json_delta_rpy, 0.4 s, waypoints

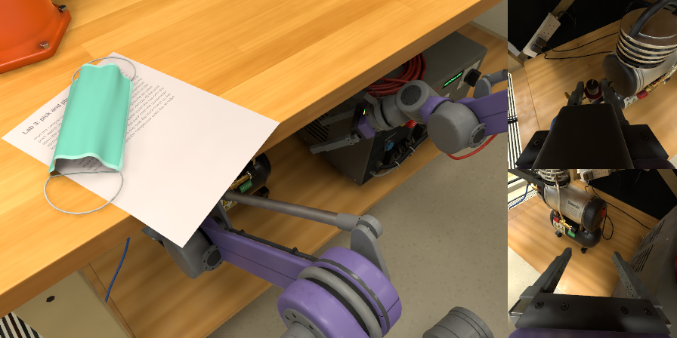R 649 -178 259, 65 41 -64, 54 -84 0, 80. L 788 155 221, 71 -35 -61, -45 -89 0, 33. Camera 187 366 1023, 50 -37 -78, -63 -78 -3

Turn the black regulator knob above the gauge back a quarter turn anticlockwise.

{"right": {"position": {"x": 0.7, "y": 0.2, "z": -0.3}, "rotation": {"roll": 0.0, "pitch": 0.1, "yaw": 0.1}}, "left": {"position": {"x": -0.3, "y": -0.5, "z": -1.0}, "rotation": {"roll": -0.1, "pitch": 0.0, "yaw": -0.5}, "grip": 0.17}}
